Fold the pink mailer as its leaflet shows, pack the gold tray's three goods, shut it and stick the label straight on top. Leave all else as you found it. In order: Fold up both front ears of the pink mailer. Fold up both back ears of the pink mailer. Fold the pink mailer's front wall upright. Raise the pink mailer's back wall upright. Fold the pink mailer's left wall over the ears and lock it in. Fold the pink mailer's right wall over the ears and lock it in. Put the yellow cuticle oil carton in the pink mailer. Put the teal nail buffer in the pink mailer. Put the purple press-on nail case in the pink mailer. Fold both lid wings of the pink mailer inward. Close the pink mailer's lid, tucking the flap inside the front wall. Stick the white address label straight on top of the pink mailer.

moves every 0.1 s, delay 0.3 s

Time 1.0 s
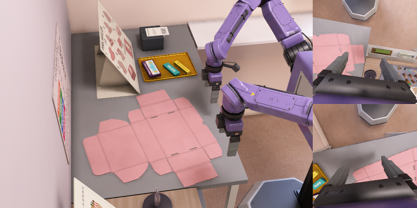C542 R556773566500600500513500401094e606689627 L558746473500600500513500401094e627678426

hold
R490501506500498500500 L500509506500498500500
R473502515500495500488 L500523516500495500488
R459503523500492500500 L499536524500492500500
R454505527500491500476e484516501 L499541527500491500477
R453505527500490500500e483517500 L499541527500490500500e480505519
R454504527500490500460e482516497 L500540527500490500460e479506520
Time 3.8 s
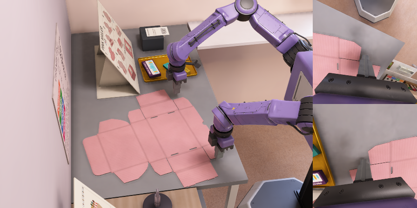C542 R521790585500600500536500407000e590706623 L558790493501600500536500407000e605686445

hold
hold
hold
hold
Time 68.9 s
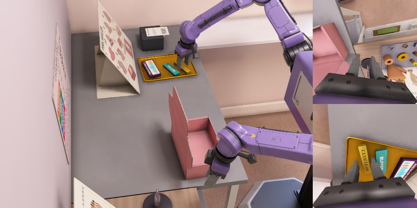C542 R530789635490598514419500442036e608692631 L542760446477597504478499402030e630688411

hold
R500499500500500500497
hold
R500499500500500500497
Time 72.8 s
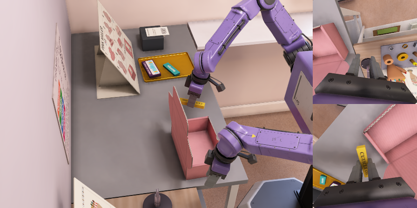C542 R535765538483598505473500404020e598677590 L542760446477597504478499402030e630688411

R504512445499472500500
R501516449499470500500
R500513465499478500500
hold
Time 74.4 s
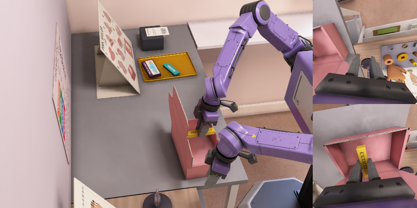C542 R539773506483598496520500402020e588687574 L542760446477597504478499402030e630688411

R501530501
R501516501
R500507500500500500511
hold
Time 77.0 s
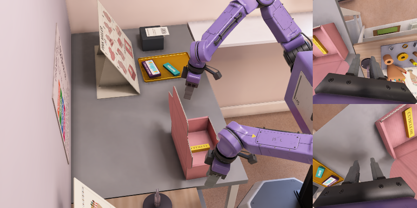C542 R529763560483598503477499403037e601680608 L542760446477597504478499402030e630688411

R491510560501520500500e505506516
R492511560501519500500e504508515
R494510560500518500500e504508515
R495510559500518500504e504508515
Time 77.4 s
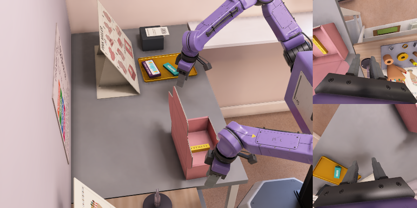C542 R525766581484598508453500412041e603682615 L542760446477597504478499402030e630688411

R496510559500517500500e503509515
R496510559501517500504e501511514
R497511559501516500500e500512514
R497510556501516500500e499512512
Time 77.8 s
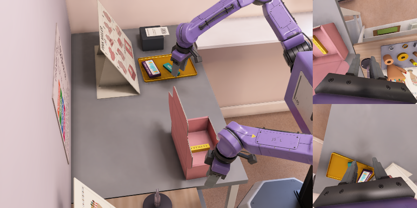C542 R522770604487599511433499426045e604685621 L542760446477597504478499402030e630688411

R499507538501511500500
R500503518
hold
hold
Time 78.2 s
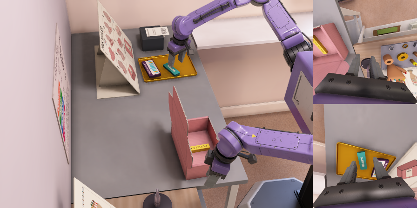C542 R521774625490599514419500441049e604690625 L542760446477597504478499402030e630688411

hold
hold
hold
R496515505
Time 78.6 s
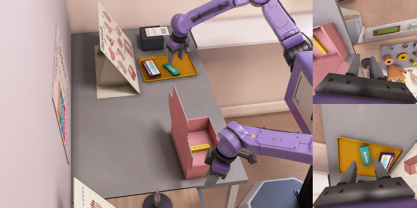C542 R521774627490598515418500443049e604690625 L542760446477597504478499402030e630688411

R492529510
R492536512
R493532510
R496527506e491515504
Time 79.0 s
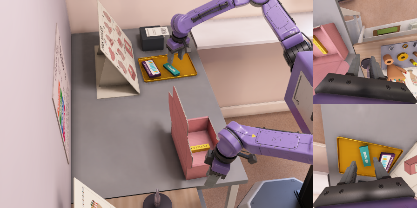C542 R520777628490598515418500443049e602692625 L542760446477597504478499402030e630688411

R497522504
R499514502
hold
hold
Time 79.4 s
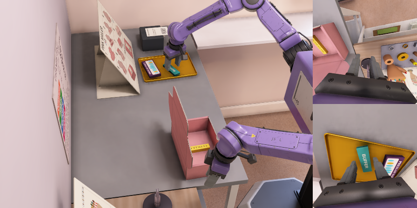C542 R517789632490598515418501443049e598698626 L542760446477597504478499402030e630688411

hold
R500499500500500500497
R500500500
hold
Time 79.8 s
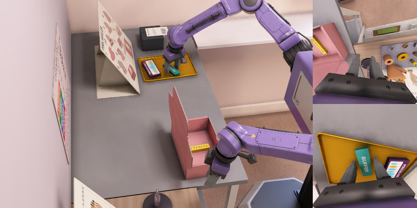C542 R517791632490598515418500443049e597698626 L542760446477597504478499402030e630688411

R500500500500500500497
hold
R500499500500500500497
hold
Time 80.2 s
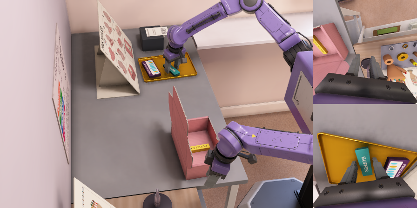C542 R517791632490598515418500443043e597698626 L542760446477597504478499402030e630688411

R500500500500500500497
hold
R500500500500500500497
hold
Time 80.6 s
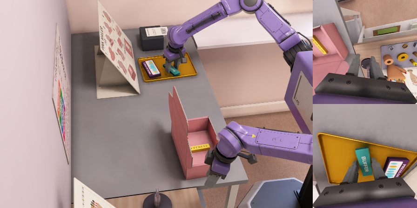C542 R517791632490598515418500443037e597698626 L542760446477597504478499402030e630688411

R500500500500500500497
hold
R501500500500500500497
hold
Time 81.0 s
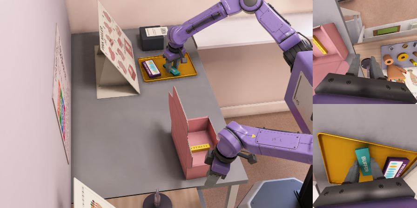C542 R517791632490598515418500443032e597699626 L542760446477597504478499402030e630688411

hold
R500500500
hold
hold
R500485500
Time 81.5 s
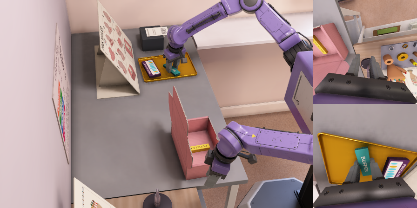C542 R517791632490598515418500443032e597698626 L542760446477597504478499402030e630688411

R500472496500498500500
R500469477500492500500
R501477456500484500500e506486493
R501482442500480500500e503487491
R501484438500479500500e501488489
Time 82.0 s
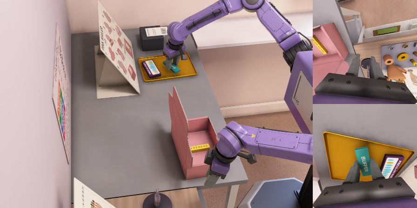C542 R517784630490598514420500440032e599695626 L542760446477597504478499402030e630688411

R503484438500480500500e499487486
R506485438500481500500e499487485
R509485438499483500500e499487484
R511485439499486500500e499487482
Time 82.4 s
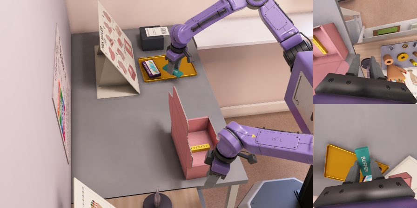C542 R518777608486598511438500421032e600690621 L542760446477597504478499402030e630688411

R513486439499488499500e499487480
R514486440500489499500e498487479
R515486440500489500500e498488478
R516486439499489500500e498489477
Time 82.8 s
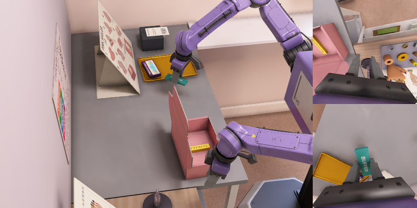C542 R522772585484598508455500411032e600685615 L542760446477597504478499402030e630688411

R516486439499489500500e498490475
R515486439499489500500e497491473
R514487440500488500500e495493472
R514489440500487500500e494495472
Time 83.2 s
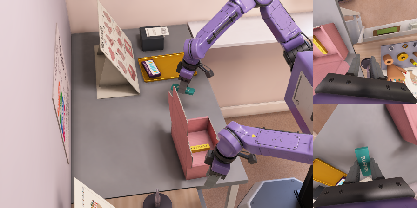C542 R528767562483598506468500405032e599680606 L542760446477597504478499402030e630688411

R513495440499483500500e490500473
R512503439499478500500e486505474
R510511439499472499500e481512475
R507519443499469500500e478517476
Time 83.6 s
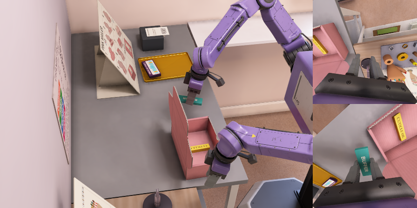C542 R534763540482598503484501401032e597678595 L542760446477597504478499402030e630688411

R499532460499477500500e477521480
R492544480e478523484
R491551495e480522488
R495550501e484520490
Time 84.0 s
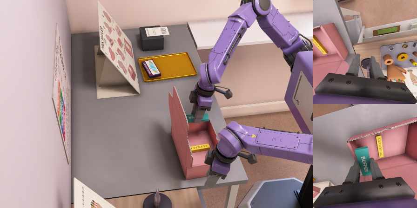C542 R537769519483598497519500402032e590683585 L542760446477597504478499402030e630688411

R498541502e488516492
R500530501e492512494
R500517501
R500507501500500500511
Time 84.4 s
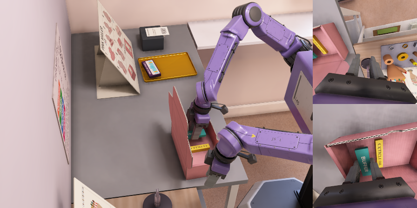C542 R535787518483599496521500402032e584691581 L542760446477597504478499402030e630688411

hold
hold
R500500500
hold
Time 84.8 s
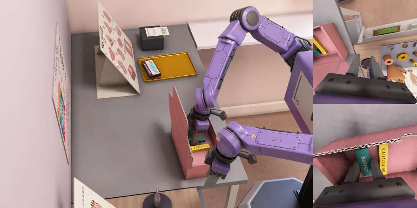C542 R535791518483599496521500402043e583693580 L542760446477597504478499402030e630688411

hold
R502479501
R505457501
R509442502e520475515
R511443505500501500500e520477517
R501457522502508502500e519480519
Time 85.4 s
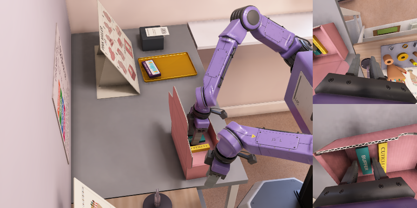C542 R535784518483598496521500402043e585689582 L542761446477597504478499402030e630688411

R489473541503515504500
R482485554504519505500
R480487558503520506504
R480488558504521506500e515491516
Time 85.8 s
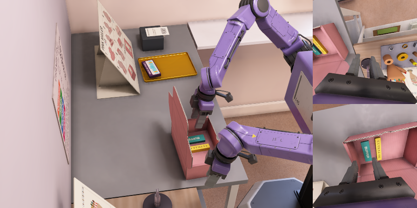C542 R536768525480598499513502401043e592682588 L542760446477597504478499402030e630688411

R480490557504522506500e513493514
R479495557504522506500e509495509
R478498557504522506505e507496505
R478503557505523507500e503498501
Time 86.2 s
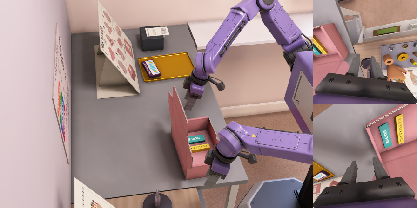C542 R528763546474596509486506401047e598678595 L542760446477597504478499402030e630688411

R478507557505524507503e499501498
R477511556505524507500e494503495
R477513556505524507503e491506494
R476513556505523507500e488508494
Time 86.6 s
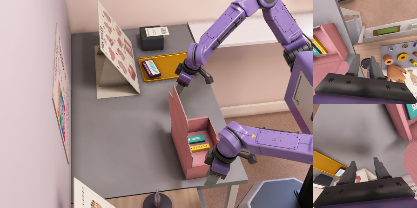C542 R519764567471593522457508410055e599677596 L542760446477597504478499402030e630688411

R477513556504523507503e486511494
R477512556504522507500e484513496
R477512555504521507500e482516497
R477511555504521507500e481519499
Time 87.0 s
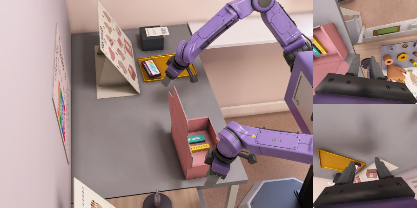C542 R510768588472589536432507427061e595680595 L542760446477597504478499402030e630688411

R477511555504521507509e480523500
R478511556504521506500e478527502
R479511552504519506500e479529502
R486507536503513504500
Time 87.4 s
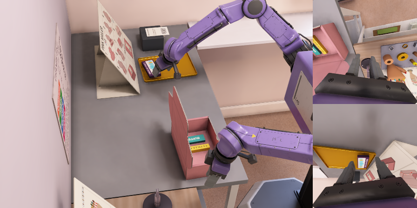C542 R502773609476585547414504449070e588687594 L542760446477597504478499402030e630688411

hold
R498500503501501501500
hold
R500500499
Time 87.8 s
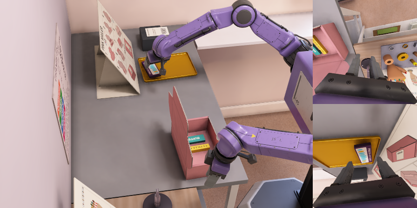C542 R496776623481582554406500466070e583695595 L542760446477597504478499402030e630688411

hold
hold
hold
R499512509491500497500
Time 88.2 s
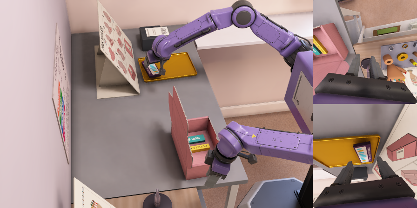C542 R496776623480582554406500466070e583695595 L542760446477597504478499402030e630688411

R497524518483500494500
R496531522482500494500
R496529519487500496500
R497524513493500498500
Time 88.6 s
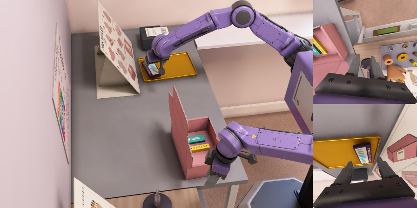C542 R496779625484587546406501466070e582699600 L542760445477597504478499402030e630688411

R498519508
R498512504
R498506502500500501497
hold
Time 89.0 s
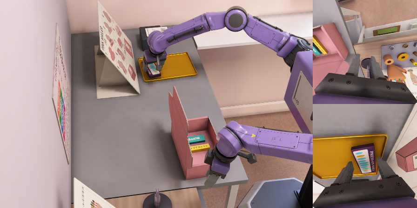C542 R494789631488593535406500466070e579708606 L542760446477597504478499402030e630688411

R500500500500500500497
hold
R500500500500500500497
R500500500
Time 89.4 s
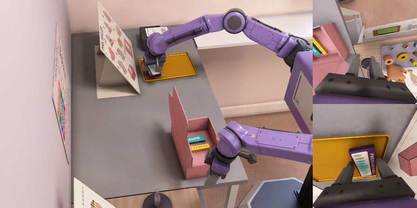C542 R494791632487593535406500466064e579709606 L542760446477597504478499402030e630688411

R500500500500500500497
hold
R500499500500500500497
hold
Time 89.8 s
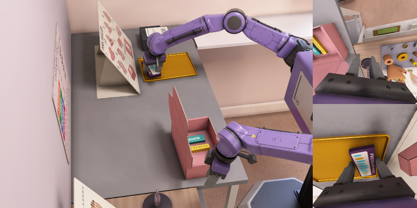C542 R494791632487593535406500466058e579709606 L542760446477597504478499402030e630688411

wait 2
R501485500
R501472496500498500500
R506469478500492500500e513472502
R512476458500485500500e517465499
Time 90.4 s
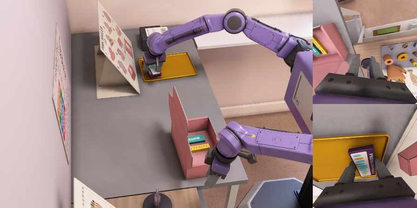C542 R494789632487593535406500466057e579708606 L542760446477597504478499402030e630688411

R516481444500481500500e520463496
R517483440500480500500e519466493
R518484440500480500500e518470492
R520485440500480499500e518474491
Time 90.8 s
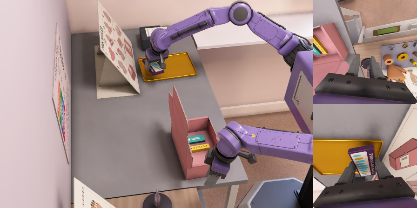C542 R497780619482593533412500452057e585697606 L542760446477597504478499402030e630688411

R523486441500481499500e517476491
R525487442500483499500e517478491
R527489443500484500500e516479490
R529491444499486500500e516482488
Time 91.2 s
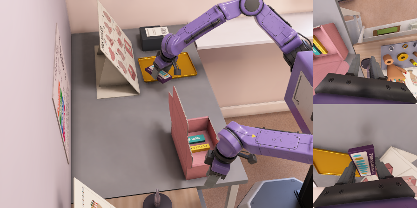C542 R505774598474593528427500431057e592686603 L542760446477597504478499402030e630688411

R532492445499487500500e516482487
R534493445499488499500e516484486
R535493446500488499500e515485485
R535493446500488499500e514487484
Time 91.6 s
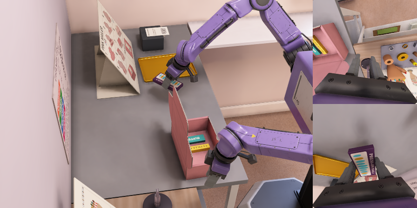C542 R516770577469592522442500419057e598678598 L542761446477597504478499402030e630688411

R534493445500488499500e513488483
R534493445499488499500e512489483
R533494445499487500500e509491482
R530494444499486500500e507493481
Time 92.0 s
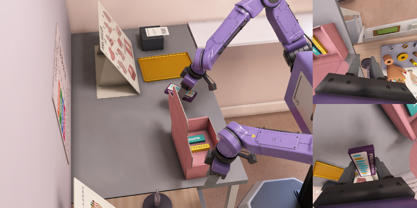C542 R529767557466592517455500411057e604673592 L542760446477597504478499402030e630688411

R526496443500485500500e502497479
R521498441500484499500e497501478
R515500439500483499500e491505477
R510501437499481499500e487509475
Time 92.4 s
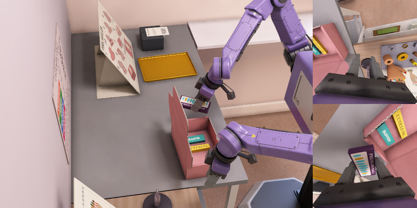C542 R540765537463592511471500404057e607670585 L542760446477597504478499402030e630688411

R505502436499480500500e484513474
R502503434499479500500e481516473
R500504434499478500500e479520471
R498507437499479500500e479522471
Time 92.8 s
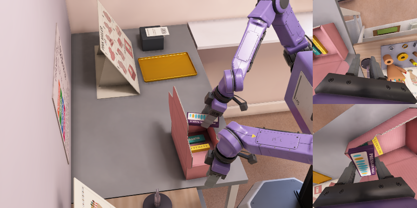C542 R545765514462593503495501400057e603673575 L542760446477597504478499402030e630688411

R493522456499485500500
R489539477
R490549494
R494549500e488520484
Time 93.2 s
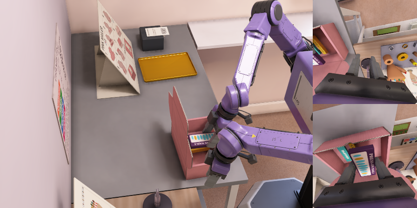C542 R545769492463593494519501402057e596681564 L542760446477597504478499402030e630688411

R498541501e491517487
R499531501
R500517500
R500507500500500500511
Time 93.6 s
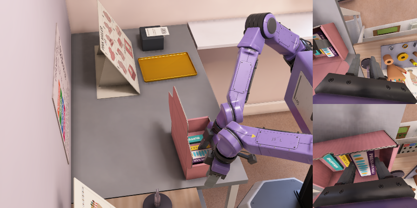C542 R543786490463593493521500402057e591688558 L542760446477597504478499402030e630688411

hold
hold
hold
hold
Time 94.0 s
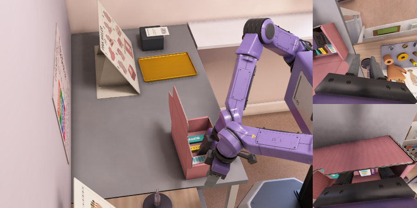C542 R543791490463593492521500402068e591690556 L542760446477597504478499402030e630688411

hold
R502478501
R505457502
R509442502e513475523
R510443506e512477526
R501456523500500496500 L502496501501496498500
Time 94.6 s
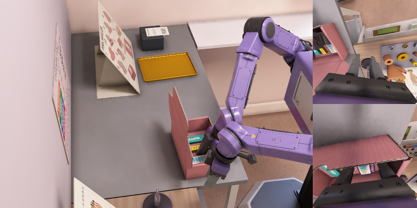C542 R543784490463593492521500402068e593686558 L542761446477597504478499402030e630689411

R491471542500500492500 L504493501502493496503
R483481557500500490500 L504491502502490494500
R481483561500500490497e492505557 L505490503502489494500
R482483561500500489500 L505490503502489494500
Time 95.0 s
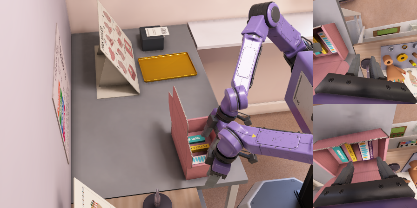C542 R544767497467594492521499402068e595680571 L543759446479598504483501402033e630687411

R482483560500500489497 L506490502503489494506
R482483560500500489500 L506490501503489493500e498496506
R481484561500499489497 L506490501502489493503e498497505
R482484561500499489500 L505490502502490493500e498496506
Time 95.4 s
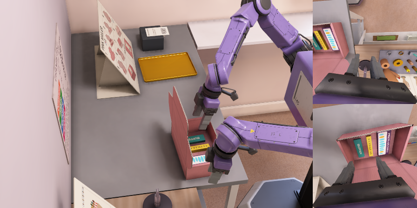C542 R537760519479597491521496402062e592682591 L545756447486599505497504400039e629685414

R482484561501500490497 L505490502502490494508
R482483561501500490500e500512524 L505490502503489494500
R483483557501500490497e499512519 L506490502502490494500
R488489540 L504493501502493496500
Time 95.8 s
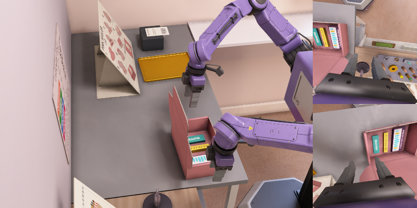C542 R530754541492599491521493403056e593686605 L547752447493600507511507401050e629683417

R494496519500500496497
hold
R500500500
hold
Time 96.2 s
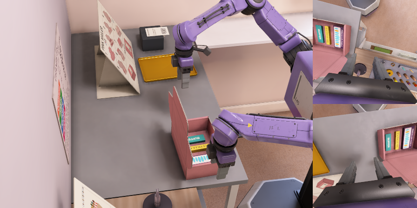C542 R525749557501600491521491403050e592689610 L548749448498600509521509403050e629682418

hold
L500500501
hold
hold
